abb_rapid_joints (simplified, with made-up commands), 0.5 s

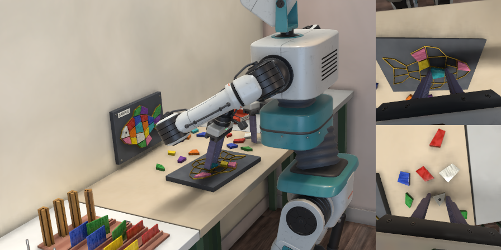R joints 95 73 -124 128 -108 66 -101, 316 -310 21, 0 1 -100, -37 -93 -1, 49. L joints 61 23 -90 125 -136 99 100, 350 50 41, 31 1 -95, -3 100 0, 42. Torso joints 385. Base. Camera -524 1591 751, 50 -81 -30, -86 -51 -8
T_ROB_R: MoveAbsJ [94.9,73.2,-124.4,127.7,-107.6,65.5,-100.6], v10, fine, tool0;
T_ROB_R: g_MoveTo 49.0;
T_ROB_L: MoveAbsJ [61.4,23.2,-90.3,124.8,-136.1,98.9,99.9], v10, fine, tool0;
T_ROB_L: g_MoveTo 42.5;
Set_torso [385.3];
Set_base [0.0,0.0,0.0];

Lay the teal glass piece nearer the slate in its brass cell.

T_ROB_R: g_MoveTo 33.0;
T_ROB_L: MoveAbsJ [61.2,23.3,-90.5,124.8,-136.3,98.8,100.0], v10, fine, tool0;
T_ROB_L: g_MoveTo 57.5;
